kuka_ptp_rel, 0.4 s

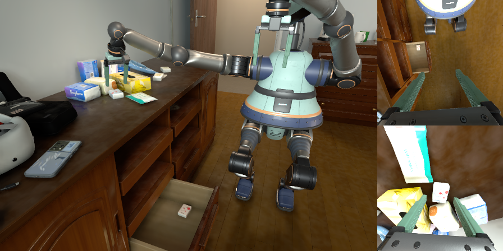R joints 107 59 -64 28 37 -112 79, 370 -708 797, -15 -27 -95, 83 -56 2, 70. L joints 141 -19 -117 32 151 -111 50, 404 -72 938, 0 0 -100, 0 100 0, 80. Torso joints 15. Camera 1220 -39 1093, -84 -32 -44, -36 93 0

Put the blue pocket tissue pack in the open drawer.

R: PTP_REL {A1 -5.97, A2 5.44, A3 -3.03, A4 4.58, A5 9.94, A6 3.70, A7 3.14}
L: PTP_REL {A1 -0.08, A2 -0.09, A3 0.02, A4 -0.29, A5 -0.06, A6 -0.16, A7 -0.09}
